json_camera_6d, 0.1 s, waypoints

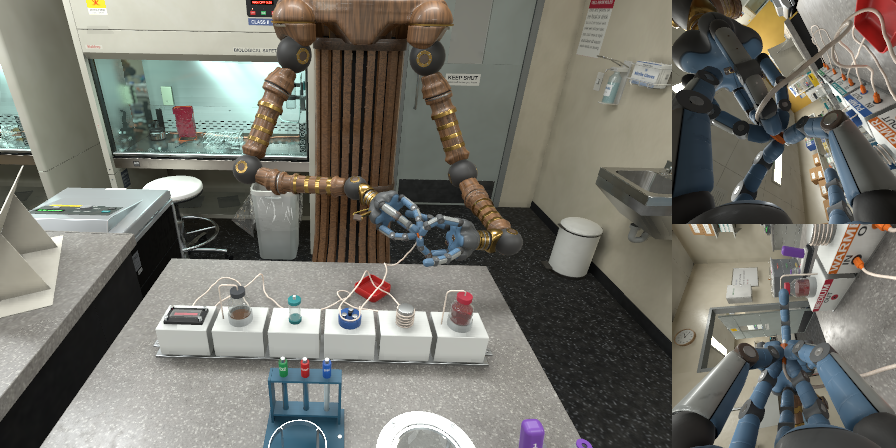R 238 19 1204, 60 50 -62, 52 34 78, 6, tips 0 -13 179, 14 0 179, 1 13 179, -13 0 179. L 241 36 1182, -99 -6 -13, -13 80 58, 6, tips 0 13 162, 116 0 177, 0 -13 162, -115 0 177. Base. Camera 812, 2 -88 -47
{"right": {"position": [0.238, 0.019, 1.204], "rotation": [-0.606, 0.794, 0.055, 0.518, 0.342, 0.784], "gripper": 0.006, "thumb": [0.000, -0.013, 0.179], "index": [0.014, 0.000, 0.179], "middle": [0.001, 0.013, 0.179], "ring": [-0.013, 0.000, 0.179]}, "left": {"position": [0.241, 0.036, 1.182], "rotation": [-0.067, -0.590, 0.804, -0.128, 0.805, 0.580], "gripper": 0.006, "thumb": [0.000, 0.013, 0.162], "index": [0.116, 0.000, 0.177], "middle": [0.000, -0.013, 0.162], "ring": [-0.115, 0.000, 0.177]}, "base": [0.000, 0.000, 0.000]}

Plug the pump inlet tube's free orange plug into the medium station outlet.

{"right": {"position": [0.239, 0.018, 1.204], "rotation": [-0.613, 0.788, 0.052, 0.508, 0.343, 0.791], "gripper": 0.000, "thumb": [0.000, 0.000, 0.172], "index": [-0.003, 0.000, 0.168], "middle": [0.000, -0.006, 0.168], "ring": [0.004, 0.000, 0.168]}, "left": {"position": [0.240, 0.037, 1.182], "rotation": [-0.067, -0.591, 0.804, -0.128, 0.804, 0.580], "gripper": 0.009, "thumb": [0.000, 0.014, 0.162], "index": [0.116, 0.000, 0.177], "middle": [0.001, -0.014, 0.162], "ring": [-0.115, 0.000, 0.177]}, "base": [0.000, 0.000, 0.000]}
